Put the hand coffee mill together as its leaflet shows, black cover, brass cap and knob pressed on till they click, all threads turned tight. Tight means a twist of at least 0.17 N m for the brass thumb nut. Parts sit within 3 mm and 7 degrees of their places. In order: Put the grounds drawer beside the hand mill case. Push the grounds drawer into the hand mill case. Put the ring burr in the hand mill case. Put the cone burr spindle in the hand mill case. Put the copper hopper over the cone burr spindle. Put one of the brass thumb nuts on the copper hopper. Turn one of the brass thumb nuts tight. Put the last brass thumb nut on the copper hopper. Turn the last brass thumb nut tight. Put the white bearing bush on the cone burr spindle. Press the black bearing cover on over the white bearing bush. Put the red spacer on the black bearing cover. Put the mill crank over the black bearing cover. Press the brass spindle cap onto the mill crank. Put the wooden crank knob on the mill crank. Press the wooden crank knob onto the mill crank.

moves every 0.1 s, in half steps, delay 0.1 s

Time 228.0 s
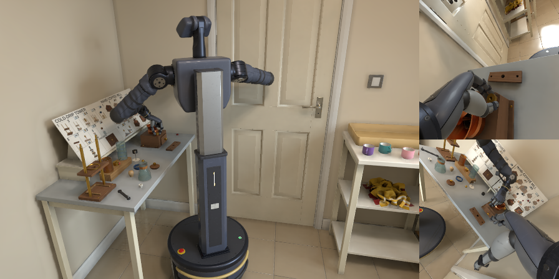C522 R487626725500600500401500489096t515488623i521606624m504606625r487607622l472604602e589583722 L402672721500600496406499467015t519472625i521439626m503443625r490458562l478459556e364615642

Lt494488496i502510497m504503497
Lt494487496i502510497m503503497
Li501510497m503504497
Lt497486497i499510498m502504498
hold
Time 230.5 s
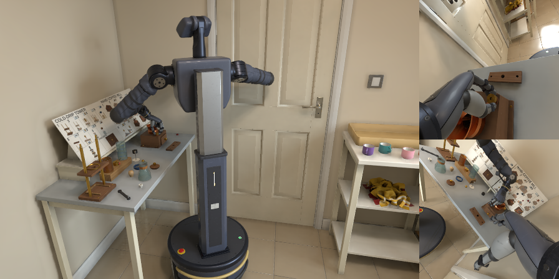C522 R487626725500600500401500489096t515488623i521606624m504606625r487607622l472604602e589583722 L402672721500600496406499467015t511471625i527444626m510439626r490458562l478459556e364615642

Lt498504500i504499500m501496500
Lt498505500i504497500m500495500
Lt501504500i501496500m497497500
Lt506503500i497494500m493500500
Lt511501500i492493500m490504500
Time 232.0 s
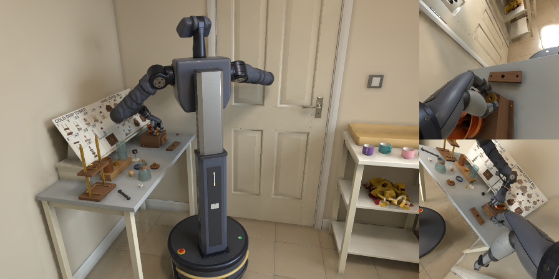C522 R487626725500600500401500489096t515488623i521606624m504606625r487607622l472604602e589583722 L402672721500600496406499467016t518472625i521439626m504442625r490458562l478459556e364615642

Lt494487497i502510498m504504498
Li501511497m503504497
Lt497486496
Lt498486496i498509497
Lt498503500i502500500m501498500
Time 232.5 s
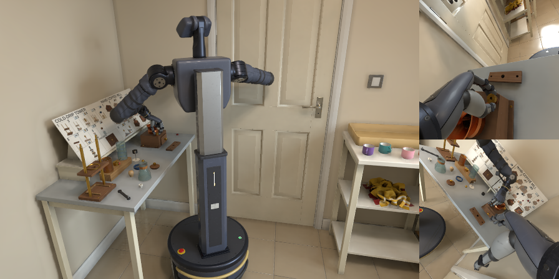C522 R487626725500600500401500489096t515488623i521606624m504606625r487607622l472604602e589583722 L402672721500600496406499467015t511471625i528444626m510438625r490458562l478459556e364615642

Lt498506500i504498500m500495500
Lt500505500i503497500m499496500
Lt504504500i499495500m495499500
Lt509502500i494493500m492503500
Lt512500500i491493500m490505500
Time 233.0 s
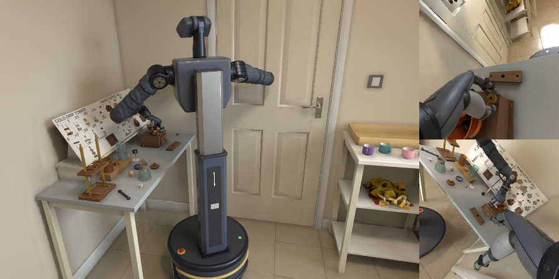C522 R487626725500600500401500489096t515488623i521606624m504606625r487607622l472604602e589583722 L402672722500600496405499467024t512477625i530440626m507434625r490458562l479459556e364615642

Lt509497500i493496500m493505500
Lt504493499i495502499m498506499
Lt499488498i497508499m503508498
Lt497485497i498511498m504509497
Lt494489498i500509498m503505499
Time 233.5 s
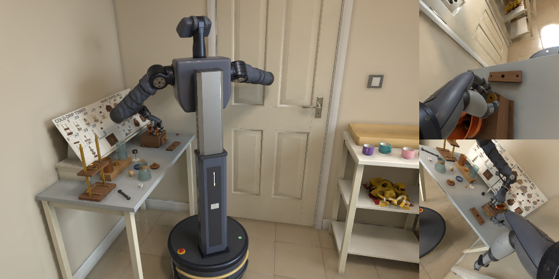C522 R487626725500600500401500489096t515488623i521606624m504606625r487607622l472604602e589583722 L402672721500600496405499467016t521471624i520438626m501443624r490458562l479459556e364615642

Li501509498
Lm503503499
Lt494488497i501509498m503503498
Li502510498m504503498
Lt494487497m503503498
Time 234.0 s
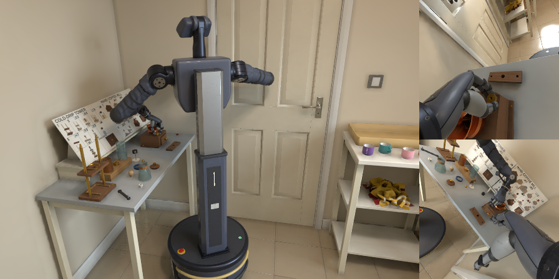C522 R487626725500600500401500489096t515488623i521606624m504606625r487607622l472604602e589583722 L402672721500600496406499467016t517472625i522440626m505441626r490458562l478459556e364615642

Li501510497m503504497
Lt496486496i500510497m502505497
Li499510497m501505498
Lt498501500i502501500m502499500
Lt498505500i504498500m500496500
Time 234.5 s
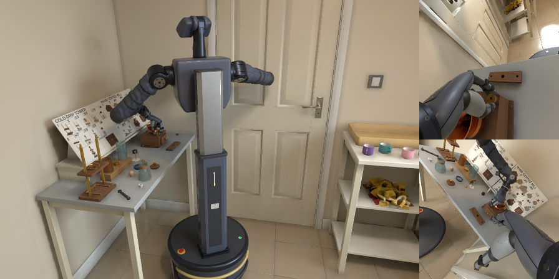C522 R487626725500600500401500489096t515488623i521606624m504606625r487607622l472604602e589583722 L402672721500600496406499467015t510471624i528444626m511438625r490458562l478459556e364615642

Lt499505500m499495500
Lt502504500i501496500m496497500
Lt507502500i496494500m493501500
Lt511500500i492493500m491505500
Lt511499500i491494500m492506500
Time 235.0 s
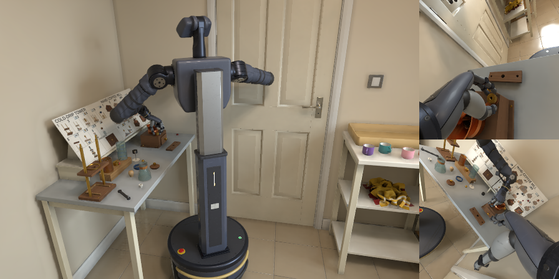C522 R487626725500600500401500489096t515488623i521606624m504606625r487607622l472604602e589583722 L402672722500600496405499467025t512477625i530440626m507434626r490458562l479459556e364615642

Lt506496500i494499500m496506500
Lt501490499i496506499m501507499
Lt497485497i498510498m504509497
Lt494488498i499510498m504506498
Li500509498
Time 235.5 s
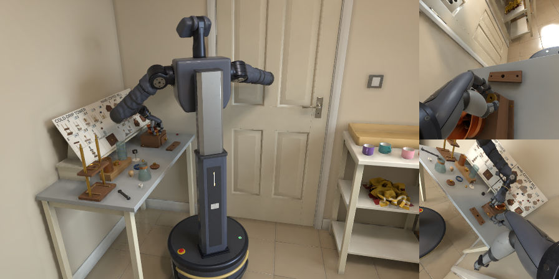C522 R487626725500600500401500489096t515488623i521606624m504606625r487607622l472604602e589583722 L402672721500600496405499467015t521471624i520438626m502444625r490458562l479459556e364615642

Lt494489497i501509498m502503498
Lt494488497i502509498m502503498
Li502509498m503503498
Lt494487496i502510497m504504497
Li501510497m504504497
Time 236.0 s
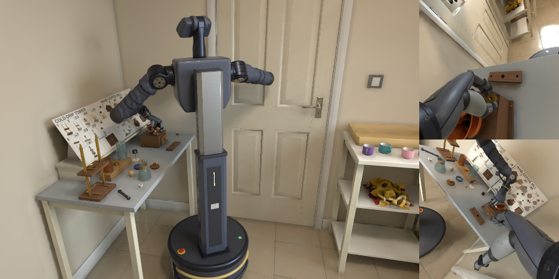C522 R487626725500600500401500489096t515488623i521606624m504606625r487607622l472604602e589583722 L402672721500600496406499467016t516472625i523440626m506440626r490458562l478459556e364615642

Lt496486496i500510497
Lt497486497i499510498m501505498
Lt498500500i502502500m501499500
Lt498503500i503499500m501497500
Lt498505500i504498500m500495500
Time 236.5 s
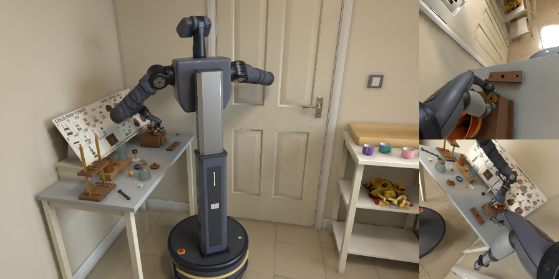C522 R487626725500600500401500489096t515488623i521606624m504606625r487607622l472604602e589583722 L402672721500600496406499467016t510472625i529444626m511437626r490458562l478459556e364615642

Lt500504500i502497500m498497500
Lt505503500i498495500m494500500
Lt510501500i493493500m491504500
Lt512500500i491493500m491506500
Lt508497500i493497500m494506500
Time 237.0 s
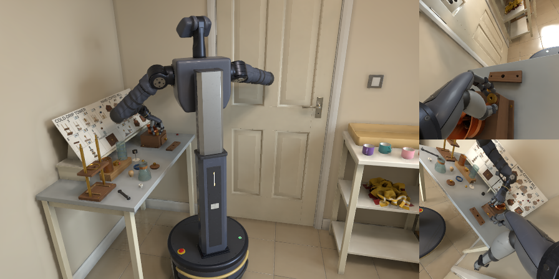C522 R487626725500600500401500489096t515488623i521606624m504606625r487607622l472604602e589583722 L402672722500600496405499467025t516477625i526437626m503436626r490458562l479459556e364615642

Lt503492499i496503499m499506499
Lt498487498i497509499m503508498
Lt497485497i498511498m504508497
Lt494489498i499509498m503504499
Li501509497
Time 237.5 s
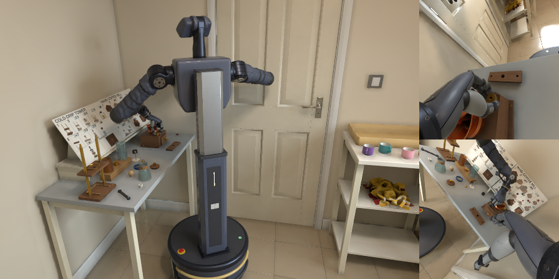C522 R487626725500600500401500489096t515488623i521606624m504606625r487607622l472604602e589583722 L402672721500600496405499467015t521471625i519439626m502443625r490458562l478459556e364615642

Lt494489497m502503498
Lt494488497i502509498m503503498
Lt494488497i502510498m504503498
Lt494487497i502510498m504504498
Lt495486496i501510497m503504497
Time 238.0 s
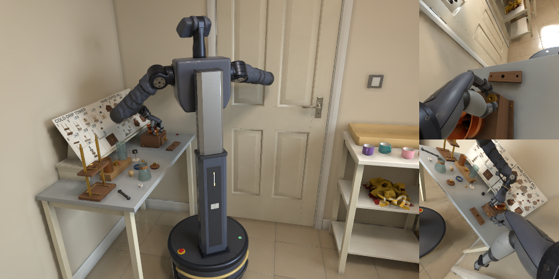C522 R487626725500600500401500489096t515488623i521606624m504606625r487607622l472604602e589583722 L402672721500600496406499467016t516472625i524441626m507440626r490458562l478459556e364615642

Lt496486496i500510497m502505497
hold
Lt498502500i502500500m501498500
Lt499505500i504498500m500496500
Lt499505500i504497500m499496500
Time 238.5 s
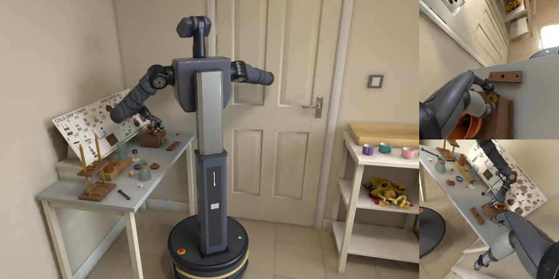C522 R487626725500600500401500489096t515488623i521606624m504606625r487607622l472604602e589583722 L402672721500600496406499467017t510472625i529444626m511437626r490458562l478459556e364615642

Lt503504500i500495500m496498500
Lt508502500i495494500m492502500
Lt512500500i491493500m490505500
Lt510498500i492496500m492506500
Lt505494499i494501500m497506499
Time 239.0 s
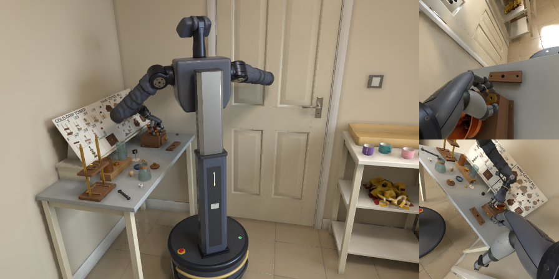C522 R487626725500600500401500489096t515488623i521606624m504606625r487607622l472604602e589583722 L402672722500600496405499467025t519477625i524436626m501437626r490458562l479459556e364615642

Lt500489498i497507499m502507498
Lt497485497i498510498m504509497
Lt494489498i499509498m503505499
Li500509498m502504499
Lt494489498i501509498m502503499
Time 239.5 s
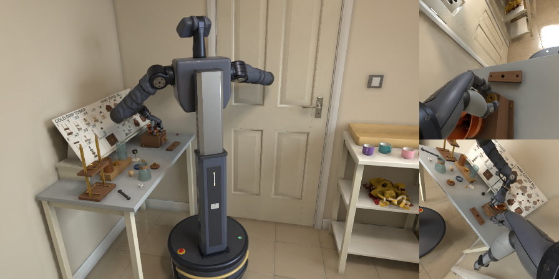C522 R487626725500600500401500489096t515488623i521606624m504606625r487607622l472604602e589583722 L402672721500600496405499467015t521471624i520439626m503443625r490458562l478459556e364615642

Lt494488497i502509498m503503498
L497504501t494488497i502510498m504503498
Lt494487496i502510497
Lt495487496i501510497m503504497
Lt496486496i500510497m503505497
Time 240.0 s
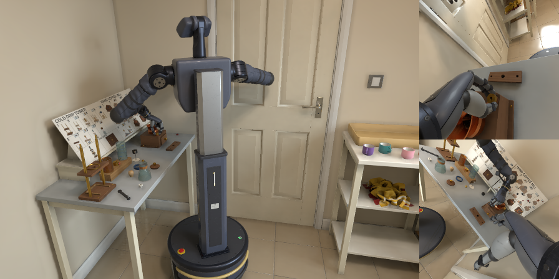C522 R487626725500600500401500489096t515488623i521606624m504606625r487607622l472604602e589583722 L402672721500600496406499467016t515472625i525442626m507439626r490458562l478459556e364615642

Lt497486497i499510498m502505498
Lt497501500i502502500m502499500
Lt498504500i504499500m500497500
Lt498505500i504498500m499496500
Lt501504500i501496500m497497500
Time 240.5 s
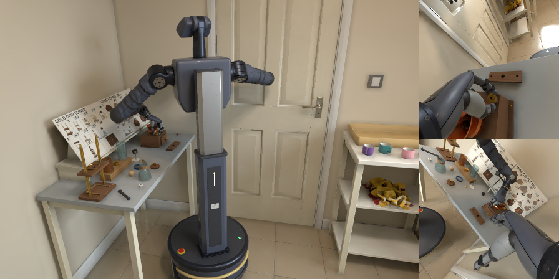C522 R487626725500600500401500489096t515488623i521606624m504606625r487607622l472604602e589583722 L402672721500600496406499467019t510474624i530443626m511436626r490458562l478459556e364615642

Lt506503500i497494500m493500500
Lt511501500i492493500m491504500
Lt511499500i491494500m491506500
Lt507496500i493498500m495506500
Lt501491499i496504499m500507499
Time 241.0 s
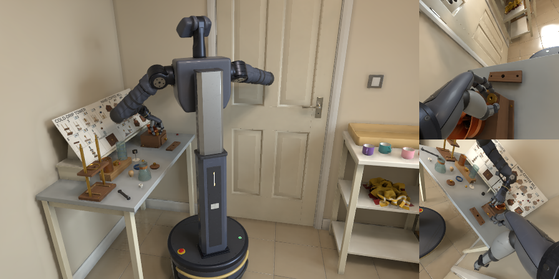C522 R487626725500600500401500489096t515488623i521606624m504606625r487607622l472604602e589583722 L402672722500600497405499467025t521476625i522435626m500438626r490458562l479459556e364615642

Lt498486497i498510498m504508497
Lt497486497i499510498m504508497
Lt494489498i500509498m503504499
Li501509498m502503499
Lt493489497m502503498
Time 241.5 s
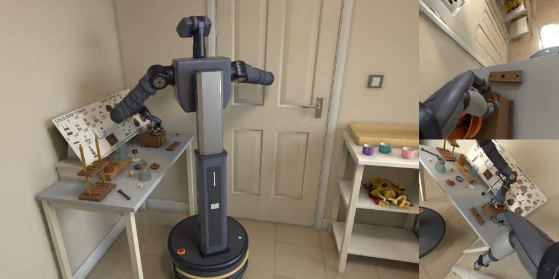C522 R487626725500600500401500489096t515488623i521606624m504606625r487607622l472604602e589583722 L402672722500600497405499467016t520472625i520439626m503443626r490458562l478459556e364615642

Lt494488497i502510498m503503498
Lt494487496m503503497
Li502510497m503504497
Lt496486496i501510497m503505497
Lt497486497i500510497m502505498
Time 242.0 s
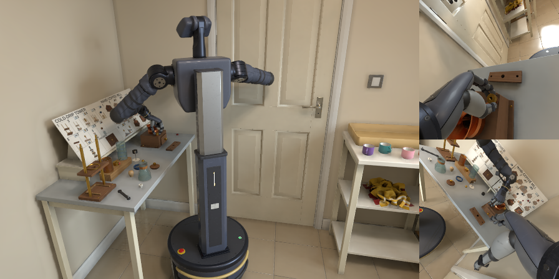C522 R487626725500600500401500489096t515488623i521606624m504606625r487607622l472604602e589583722 L402672721500600496406499467016t513472624i526442626m508439625r490458562l478459556e364615642

Li498510498
Lt498503500i502500500m501498500
Lt499505500i504498500m500495500
Lt500505500i503497500m498496500
Lt504504500i499495500m495499500
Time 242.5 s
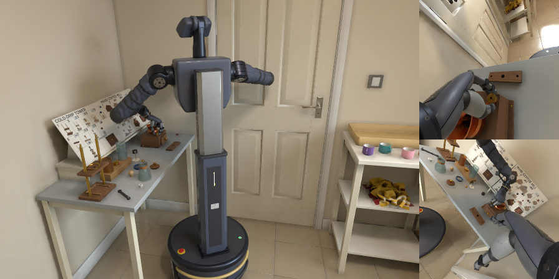C522 R487626725500600500401500489096t515488623i521606624m504606625r487607622l472604602e589583722 L402672721500600497405499467020t509474624i531443626m511435626r490458562l478459556e364615642

Lt509502500i494493500m491503500
Lt512500500i491493500m491505500
Lt509498500i493496500m494506500
Lt504493499i495502499m499506499
Lt499488498i497508498m502508498
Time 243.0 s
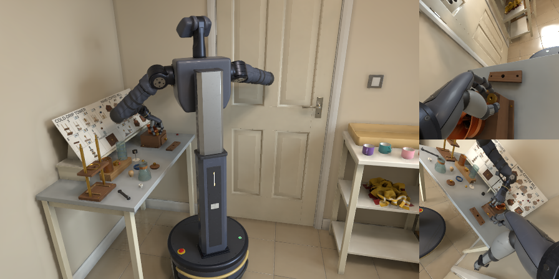C522 R487626725500600500401500489096t515488623i521606624m504606625r487607622l472604602e589583722 L402672722500600497405499467023t522476625i522435626m500439626r490458562l479459556e364615642

Lt497485497i498510498m504508497
Lt494489498i499509499m503505499
Li500509498m502504499
Lt494489497i501509497m502503498
Lt494488497i502509498m503503498
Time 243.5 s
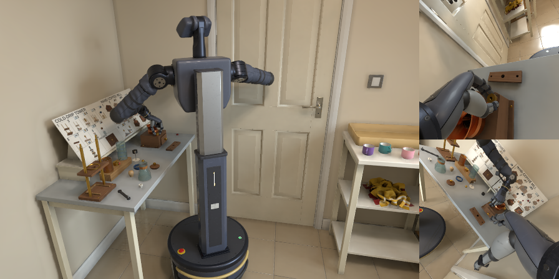C522 R487626725500600500401500489096t515488623i521606624m504606625r487607622l472604602e589583722 L402672721500600496406499467016t520472625i520439626m503443626r490458562l478459556e364615642

Lt494488497i502510498m503503498
Lt494487497i502510498m503504498
Lt495487496i501511497m503504497
Lt496486496i501510497m503505497
Li499510497
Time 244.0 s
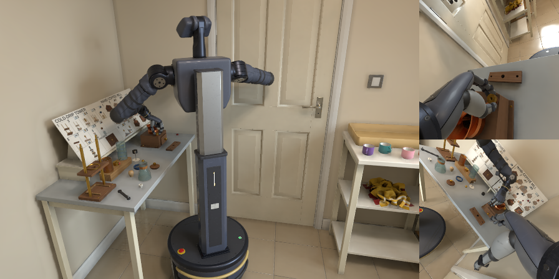C522 R487626725500600500401500489096t515488623i521606624m504606625r487607622l472604602e589583722 L402672721500600496406499467016t513472625i526443626m509439626r490458562l478459556e364615642

Lt498501500i502501500m501499500
Lt498504500i504498500m499496500
Lt498505500m499496500
Lt502504500i501496500m496498500
Lt507503500i496494500m493501500
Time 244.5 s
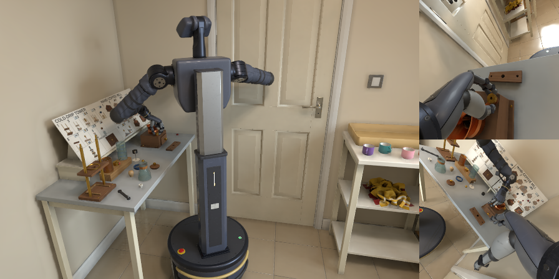C522 R487626725500600500401500489096t515488623i521606624m504606625r487607622l472604602e589583722 L402672722500600497405499467022t509475624i531442626m510434626r490458562l479459556e364615642

Lt511501500i492493500m490504500
Lt511499500i491494500m492505500
Lt506495500i494499500m496506500
Lt501489499i496506499m501507498
Lt497485497i498510498m504509497
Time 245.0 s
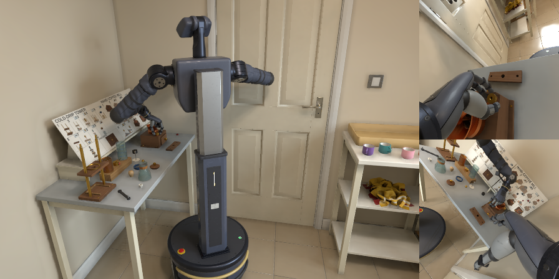C522 R487626725500600500401500489096t515488623i521606624m504606625r487607622l472604602e589583722 L402672722500600497405499467021t522474624i521435626m499440626r490458562l479459556e364615642

Lt494488498i499510498
Li500509498m503504499
Lt494489497i501509498m502503499
Lt494489497i502509498m503503499
Lt494488497i502510498m503503498
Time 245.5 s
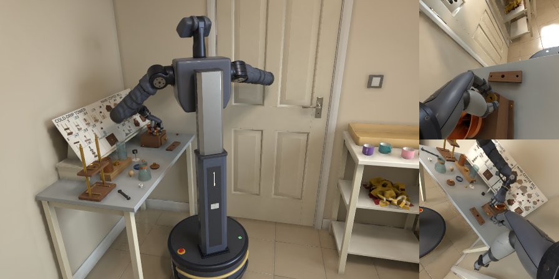C522 R487626725500600500401500489096t515488623i521606624m504606625r487607622l472604602e589583722 L402672721500600496405499467016t519472625i521439626m504442625r490458562l478459556e364615642

Lt494487497i502510498m503503498
Lt495487496i501510497m503504497
Lt496486496i500510497m503505497
Lt497486496i499510497
Lt497500500i502502500m502499500
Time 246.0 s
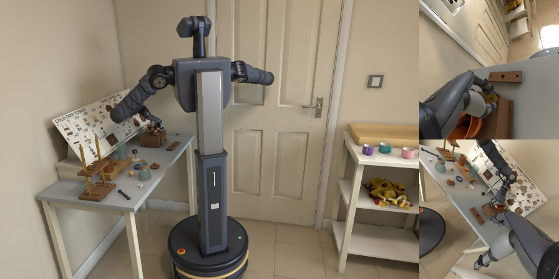C522 R487626725500600500401500489096t515488623i521606624m504606625r487607622l472604602e589583722 L402672721500600496406499467016t512471625i527443626m510438625r490458562l478459556e364615642

Lt498503500i503499500m500497500
Lt498505500i504498500m500495500
Lt500504500i502497500m498497500
Lt505503500i498495500m494500500
Lt510501500i493493500m491504500
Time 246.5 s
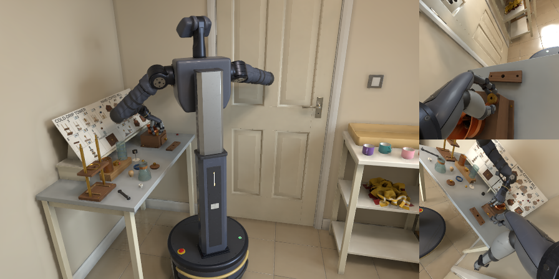C522 R487626725500600500401500489096t515488623i521606624m504606625r487607622l472604602e589583722 L402672722500600497405499467024t510476625i531441626m510433626r490458562l479459556e364615642

Lt512499500i491493500m490506500
Lt508497500i493497500m494506500
Lt502492499i496503499m499506499
Lt498487498i498509499m503508498
Lt497486497i498511498m504508497
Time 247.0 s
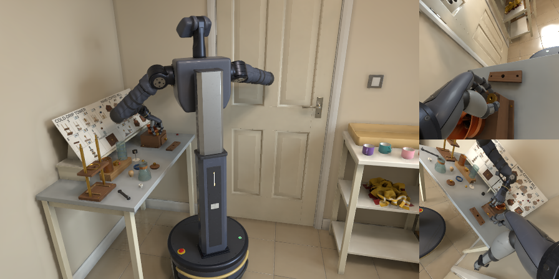C522 R487626725500600500401500489096t515488623i521606624m504606625r487607622l472604602e589583722 L402672722500600497405499467018t522473624i521437626m500442625r490458562l479459556e364615642

Lt494489498i499509498m503505499
Lt494489497i500509497m503503498
Lt494489497i502509497m503503498
Lt494488497i502510498m503503498
Lt494487497i502510498m503503498
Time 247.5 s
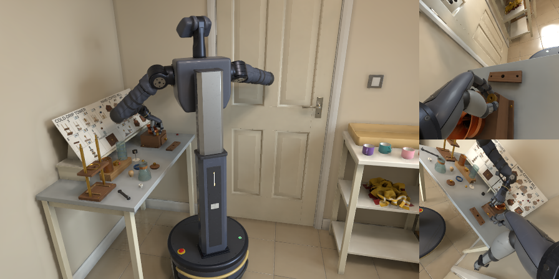C522 R487626725500600500401500489096t515488623i521606624m504606625r487607622l472604602e589583722 L402672721500600496405499467016t518472625i522439626m505442625r490458562l478459556e364615642

Li501510498m503504498
Lt495486496i501510497m503504497
Li500510497
Lm501505498
Lt498502500i502500500m501498500
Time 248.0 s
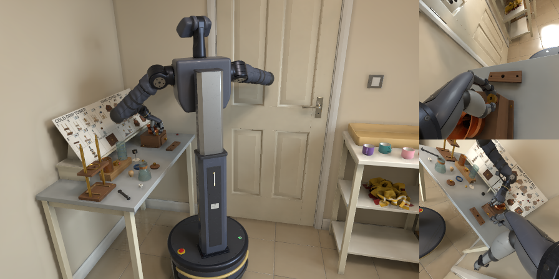C522 R487626725500600500401500489096t515488623i521606624m504606625r487607622l472604602e589583722 L402672721500600496406499467016t512471625i527443626m510438625r490458562l478459556e364615642

Lt498505500i504498500m500496500
Lt499505500i504497500m499496500
Lt503504500i500496500m496498500
Lt508502500i495494500m492502500
Lt511500500i491493500m490505500
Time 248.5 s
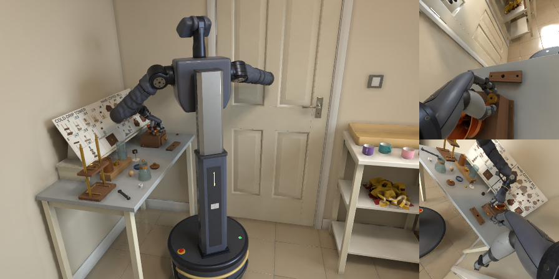C522 R487626725500600500401500489096t515488623i521606624m504606625r487607622l472604602e589583722 L402672722500600497405499467024t511477624i530440626m508434626r490458562l479459556e364615642

Lt510498500i492495500m493506500
Lt505494499i495500499m498506499
Lt500489498i497507499m502507498
Lt497485497i498510498m504509497
Lt494488498i499510499m503505499
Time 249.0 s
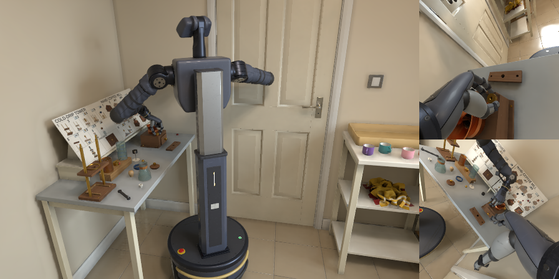C522 R487626725500600500401500489096t515488623i521606624m504606625r487607622l472604602e589583722 L402672721500600497405499467016t521472624i520438625m501443624r490458562l479459556e364615642

Li500509498
Lt494489498i501509498m502503499
Lt494488497i501509497m503503498
Li502510498m503503498
Lt494487497m503503498
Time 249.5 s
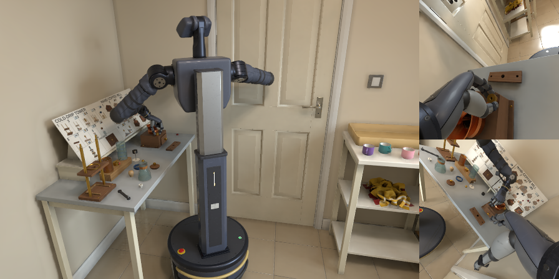C522 R487626725500600500401500489096t515488623i521606624m504606625r487607622l472604602e589583722 L402672721500600496406499467017t518472625i522440626m505441626r490458562l478459556e364615642

Li501510498m503504498
Lt496486496i500510497m503505497
Lt497486496i500510497
Lt497500500i502502500m501499500
Lt498504500i504499500m500497500
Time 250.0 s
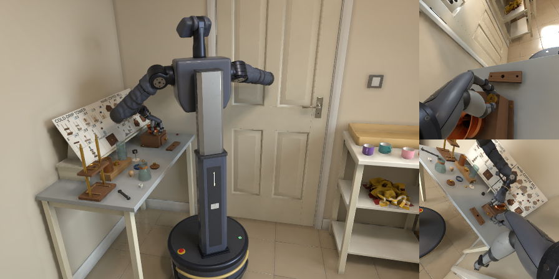C522 R487626725500600500401500489096t515488623i521606624m504606625r487607622l472604602e589583722 L402672721500600496406499467015t511471624i528444626m511438625r490458562l478459556e364615642

Lt498505500i504498500m499496500
Lt501504500i502496500m497497500
Lt506503500i497494500m493500500
Lt511501500i492493500m491504500
Lt511499500i491494500m491506500
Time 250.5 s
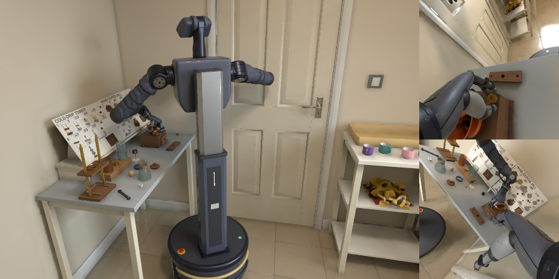C522 R487626725500600500401500489096t515488623i521606624m504606625r487607622l472604602e589583722 L402672722500600497405499467025t513477625i529439626m506434626r490458562l479459556e364615642

Lt507496499i493498499m495506499
Lt501491499i496505499m500507499
Lt498486498i498510499m504508498
Lt497486498i499510499m504508498
Lt494489498i500509498m503504499
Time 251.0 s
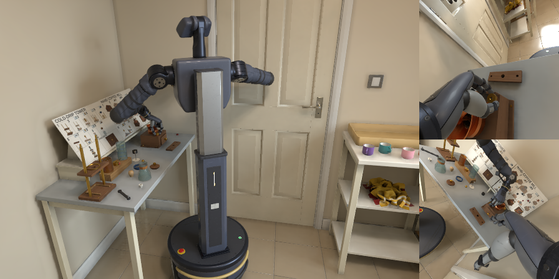C522 R487626725500600500401500489096t515488623i521606624m504606625r487607622l472604602e589583722 L402672721500600497405499467016t521472625i520438626m502444625r490458562l479459556e364615642

Lt494489497m502503498
Lt494489497i501510497m502503498
Lt494488496i502510497m503503498
Lt494487496i502511497m503503498
Li502511497m503503497
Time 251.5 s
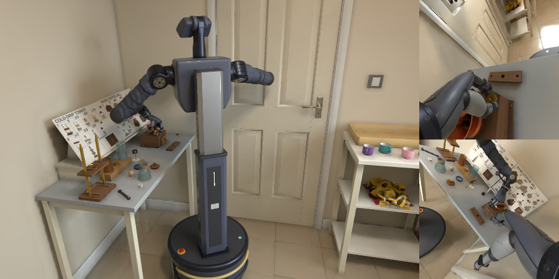C522 R487626725500600500401500489096t515488623i521606624m504606625r487607622l472604602e589583722 L402672721500600496406499467017t517472625i523440626m506441626r490458562l478459556e364615642

Lt495486497m503504498
Li499510498
Lt498486497
Lt498502500i503500500m501498500
Lt498505500i505498500m500495500
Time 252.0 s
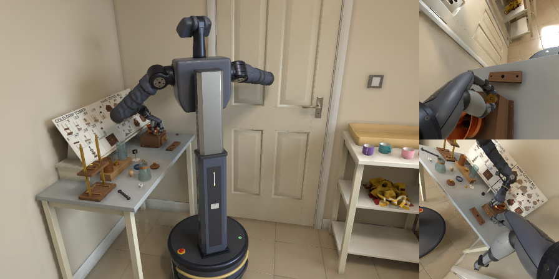C522 R487626725500600500401500489096t515488623i521606624m504606625r487607622l472604602e589583722 L402672721500600496406499467015t510471625i527444626m511438626r490458562l478459556e364615642

Lt500505500i504497500m499496500
Lt504504500i499495500m495499500
Lt509502500i494493500m491503500
Lt511500500i491493500m490505500
Lt509498499i492496499m493506499
